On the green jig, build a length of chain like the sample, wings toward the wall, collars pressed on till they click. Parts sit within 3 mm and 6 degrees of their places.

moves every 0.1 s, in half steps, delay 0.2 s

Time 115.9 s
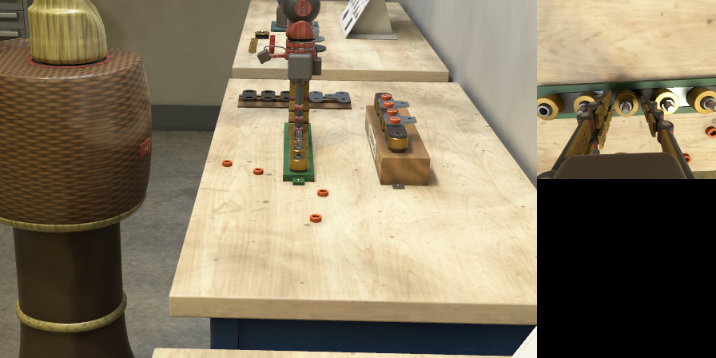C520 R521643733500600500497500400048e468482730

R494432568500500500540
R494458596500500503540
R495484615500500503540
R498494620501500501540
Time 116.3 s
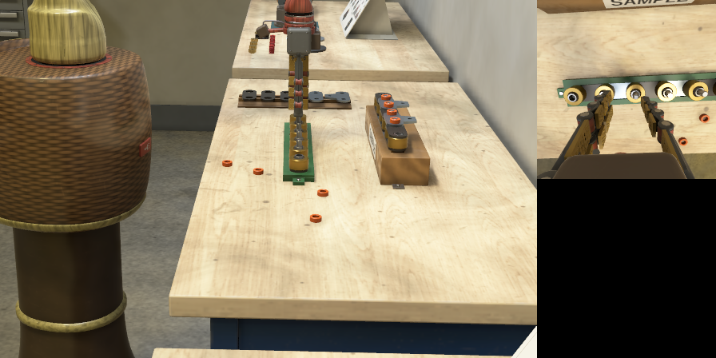C520 R521628740501600500497500400049e460473733

R494498619503500500540
R491498619503498500540
R491498619503500500532
R492498620
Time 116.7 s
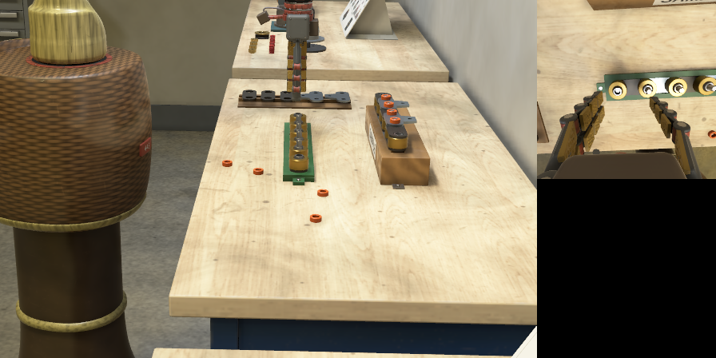C520 R521627763500600499497499400081e459474745

R494498619
R495500620
R495504620
R492508620
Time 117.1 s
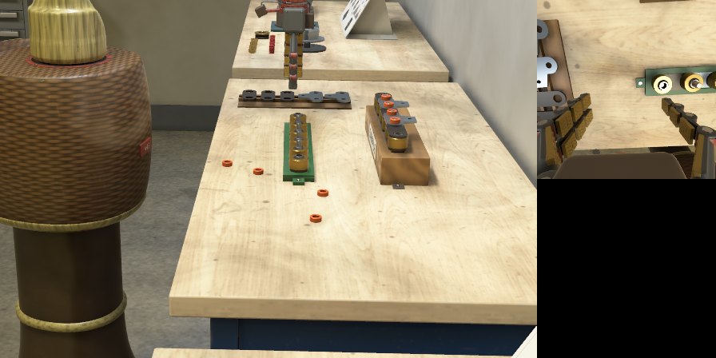C520 R520627787500600499497499400113e458477757

R494512619
R494520616503498500500
R494534610
R494548602
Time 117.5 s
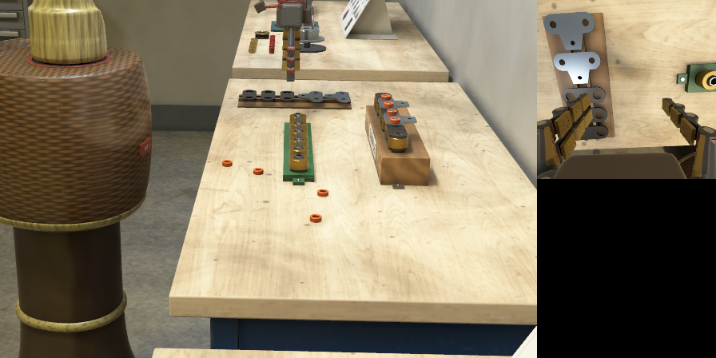C520 R519629812500600499497499400113e459483770

R494558576
R495560544
R497546517
Re517522520
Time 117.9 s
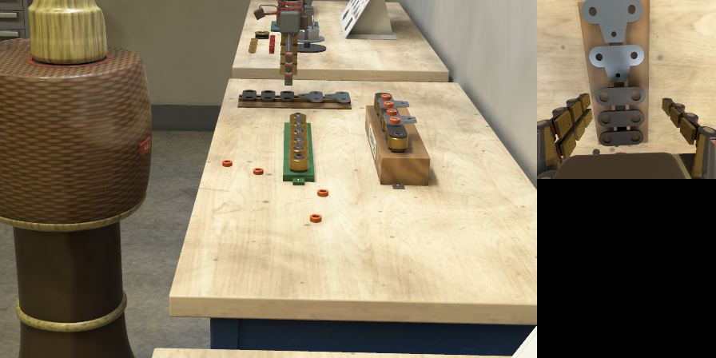C520 R518638832500600499497499400113e461494783

R499502499
hold
hold
R496506496
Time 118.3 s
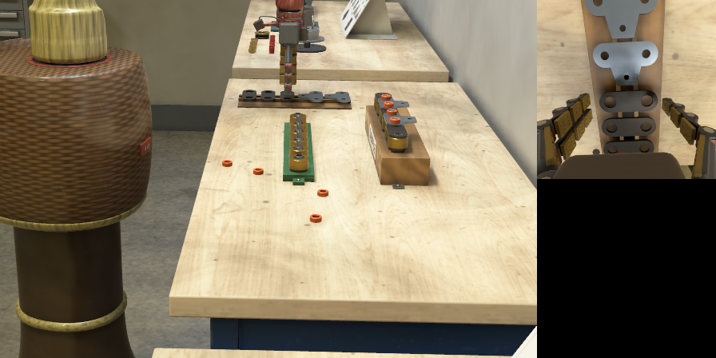C520 R519644834500600500497500400113e463498786

R494514491
R494518491
R496512496
R499504499
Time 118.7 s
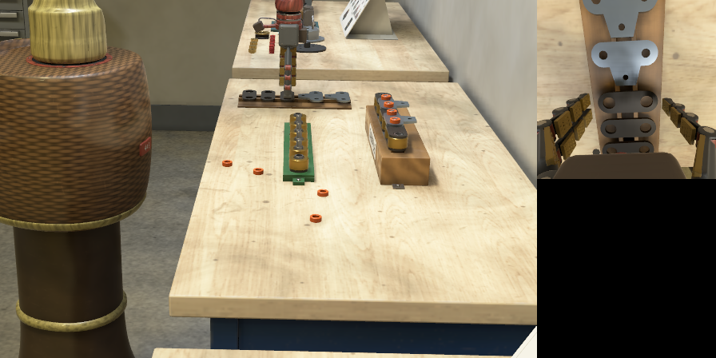C520 R518646834500600500497500400113e464499786

hold
R499496499
R496496499500500500479
hold
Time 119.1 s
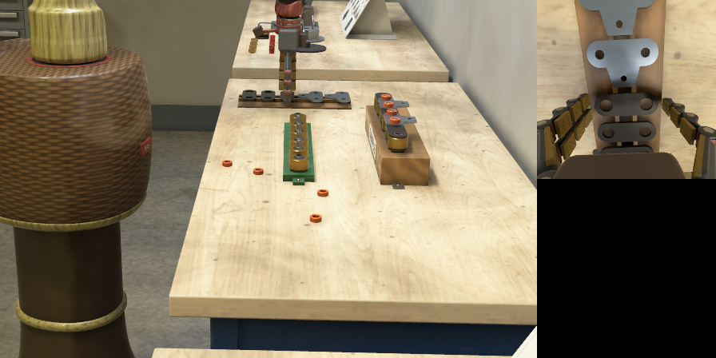C520 R518648833500600500497500400113e464500786

hold
R499496499
hold
hold
hold
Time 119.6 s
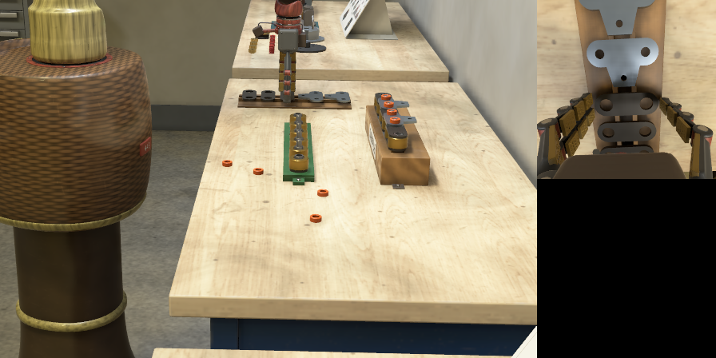C520 R518648833500600500497500400102e464500786

hold
hold
hold
R497492497
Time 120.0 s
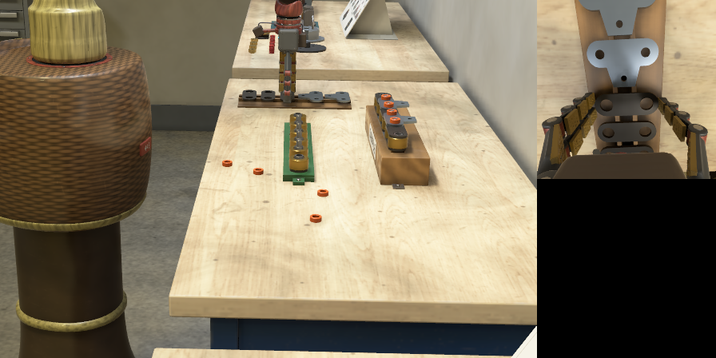C520 R518648833500600500497500400100e464500786

R499470496
R499444490
R499422467
R499420439
R503434412
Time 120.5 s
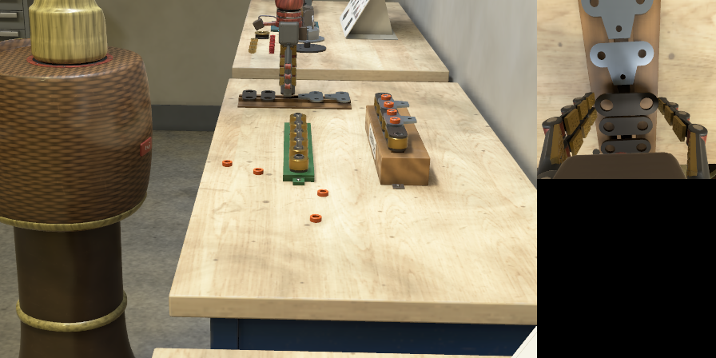C520 R518641832500600500497500400100e463497785

R506452398
R506472390
R506480390
R504488387
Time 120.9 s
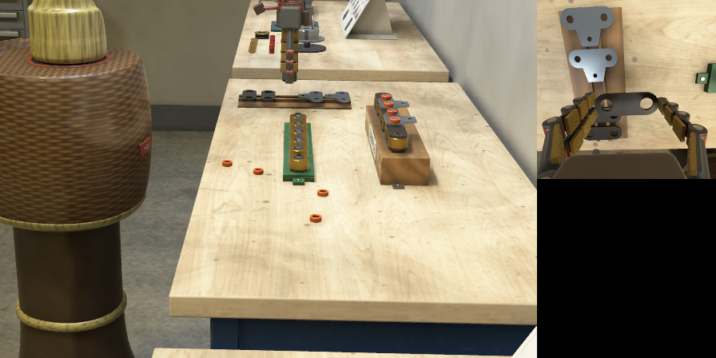C520 R519630815500600501497501400100e460485773

R504492387
R504494387
R504496387
R505498385
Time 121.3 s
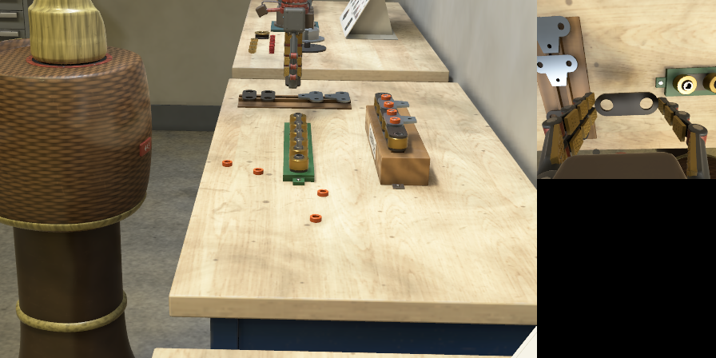C520 R520628793500600501498501400100e460479761

R506498387
R504504390
R503510398497502497500
R502524425
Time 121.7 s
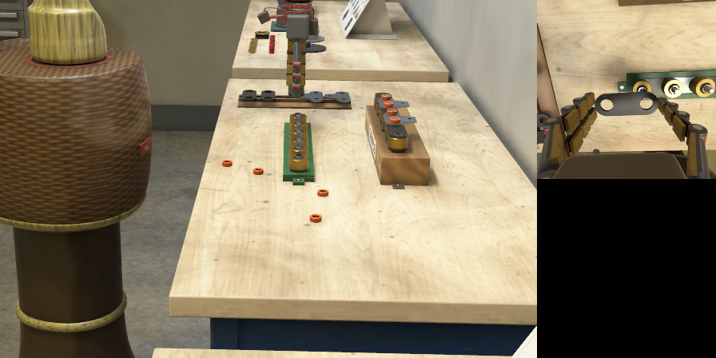C520 R521628770499600501498501400100e460476750

R500530458
R497524483
Re521510504
R499496499500500500500
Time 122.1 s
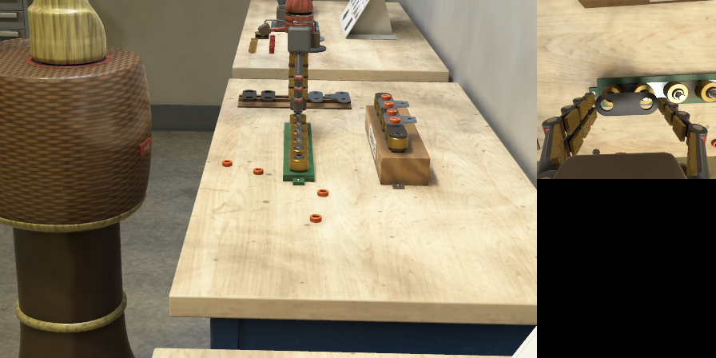C520 R522634757500600500497500400100e463477743

hold
hold
R499498499500498500500
R500502500500496500500
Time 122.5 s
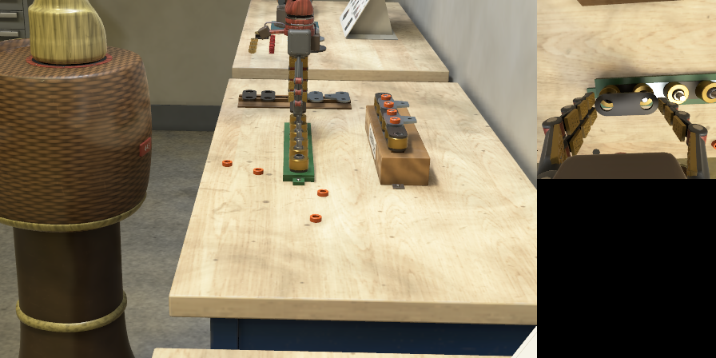C520 R521634757500600500497500400100e464478743

R500504500
R499506499
R497508497
R497508497
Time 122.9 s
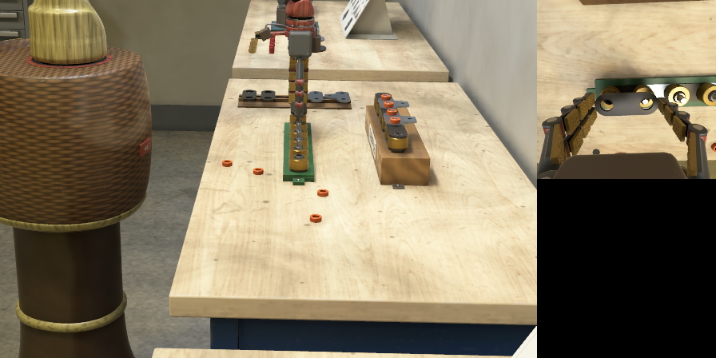C520 R522636757500600500498500400100e465478743

R497508497
R499508499
R497508500
R497508500
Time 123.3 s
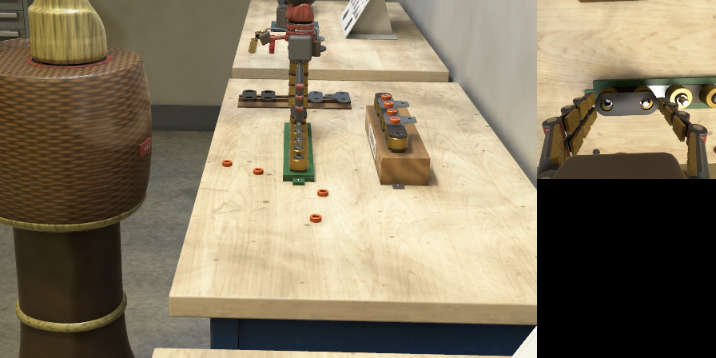C520 R522638757500600500498500400100e466480743

R496508499
R497506497
R497502497
R499498499
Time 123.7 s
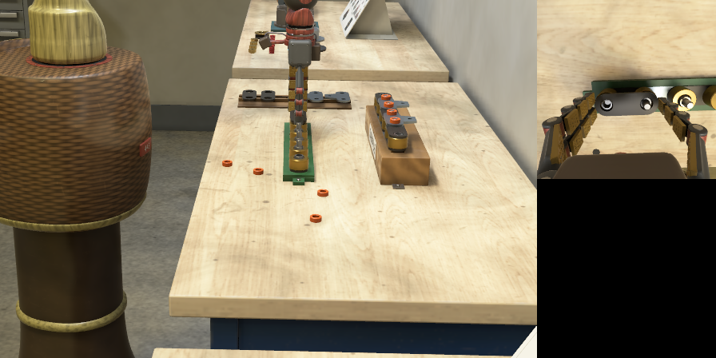C520 R522640757500600500498500400100e468481744

hold
hold
R499496499500500500510
hold
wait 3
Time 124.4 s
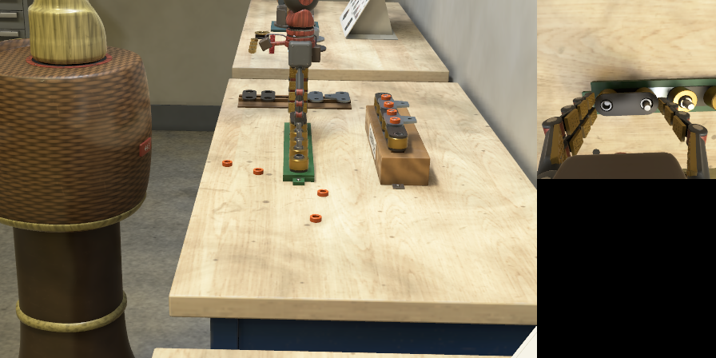C520 R522641757499600500498500400100e468482744

hold
hold
R496498499
R496486499500500500503
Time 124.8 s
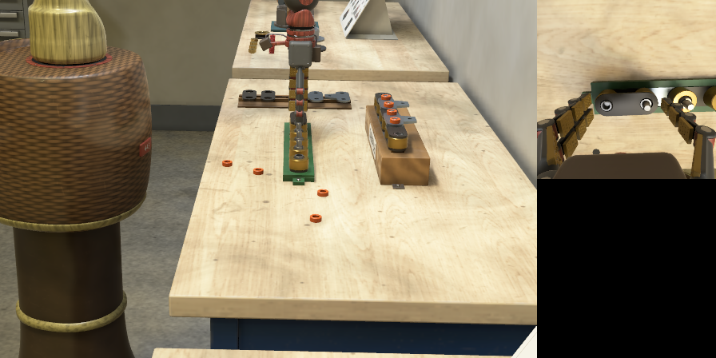C520 R522641757500600500498500400110e468482744

R497460500
R496440516
R486444551
R475460586
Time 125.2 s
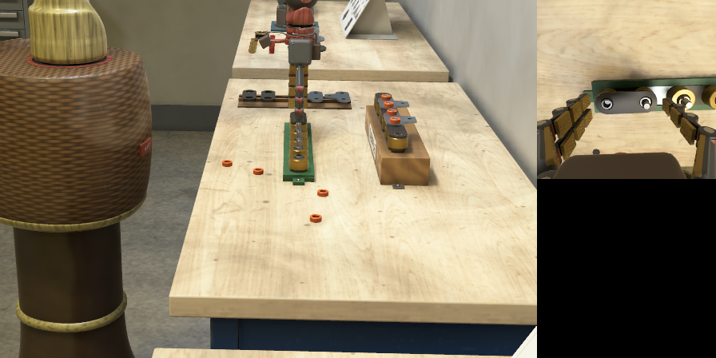C520 R522638757500600500498500400113e467480743

R474478607500500500500
R474490613
R472498612
R471498610
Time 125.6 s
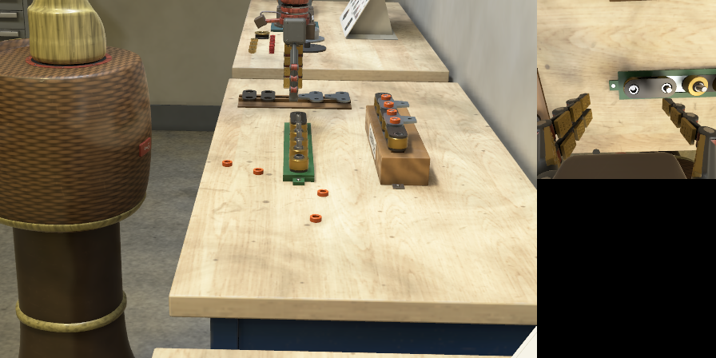C520 R519630771500600499498499400113e460476750

R472496612
R472498612
R474500613
R471506610
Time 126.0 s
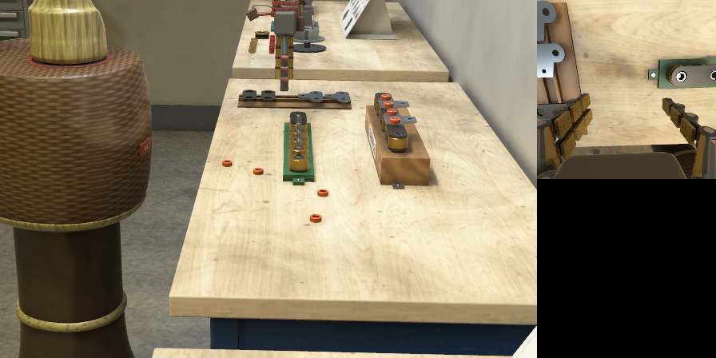C520 R514630794500600499498499400113e457478762

R472512612
R472522606
R475536600503502500500
R480548582
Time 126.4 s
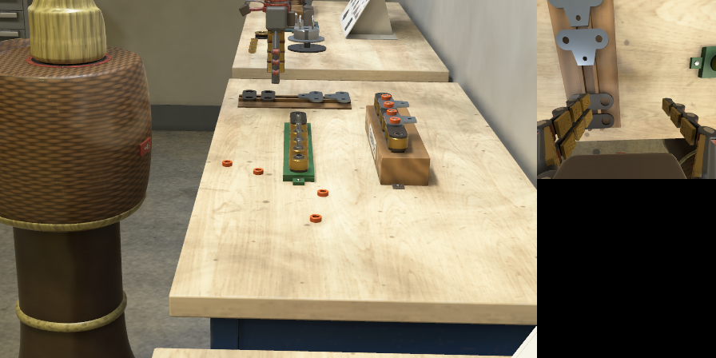C520 R509631817500600499498499400113e455482774

R486552551
R493544521
R497524503
hold
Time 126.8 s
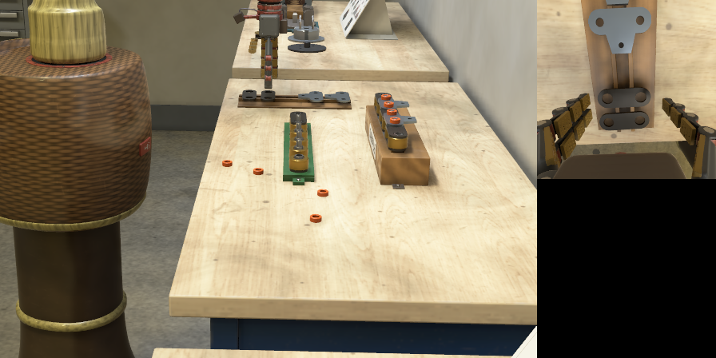C520 R505641834500600499497499400113e456491786

hold
hold
R499506499
R499514499
